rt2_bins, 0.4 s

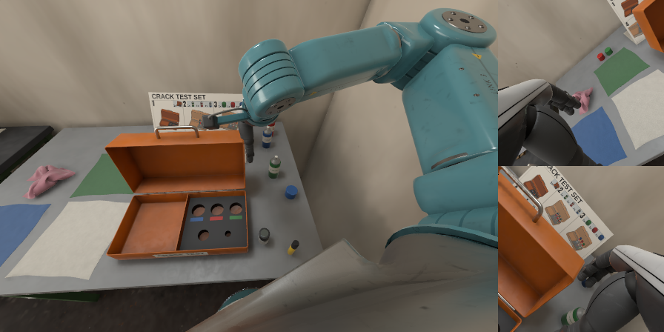R 415 -170 1123, 0 0 -100, 96 -29 0, 74, tips 15 2 125, 21 92 126, 4 92 125. L 426 583 1193, 0 0 -100, -97 26 0, 96, tips 15 12 123, 21 -106 124, 4 -106 125. Base. Head -26 49. Camera 123 -34 1406, 60 -29 -75, -43 -90 0

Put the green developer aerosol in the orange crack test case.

0 146 74 103 127 129 125 56 128 128 128 128 128 128 128 128 128 128 128 128 128 128 128 0 128 128 128 128 128 128 128 128 128 128 128 128 128 128
